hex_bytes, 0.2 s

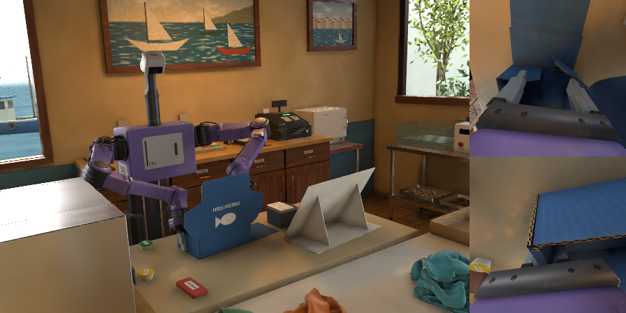R -227 702 1627, 17 94 -29, 80 4 59, 18. L -8 637 1760, 0 100 0, 53 0 -85, 80. Base. Camera 726, -1 20 98, 100 5 0

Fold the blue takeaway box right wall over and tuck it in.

7F67FE7F8800800800CFE80080080080080080025A800800800
